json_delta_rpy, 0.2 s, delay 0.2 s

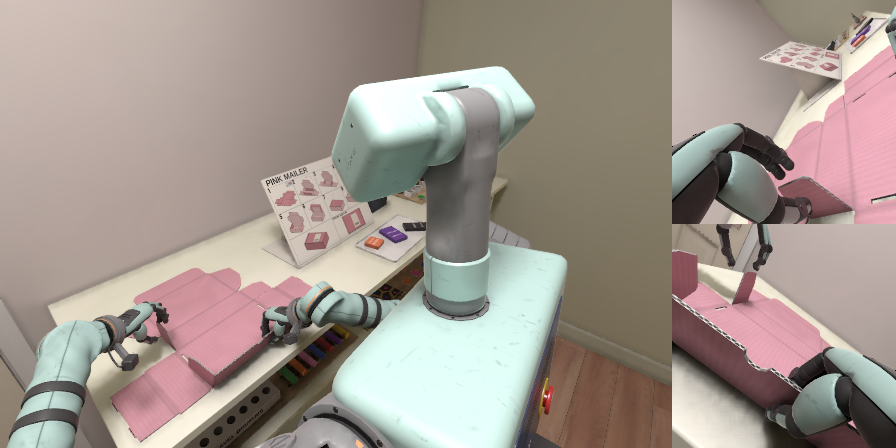R 449 -41 19, 19 21 -96, 98 -4 18, 0, tips 13 35 103, 18 44 104, 5 46 104. L 614 128 82, 20 -36 -91, -45 79 -41, 30, tips 13 -19 104, 18 -61 105, 4 -61 105. Base. Camera -26 303 632, 55 -69 -47, -78 -62 0

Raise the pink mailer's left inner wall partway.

{"left": {"position": {"x": -35.7, "y": 34.0, "z": -6.0}, "rotation": {"roll": -2.5, "pitch": -1.4, "yaw": 0.5}, "grip": 0.38}}
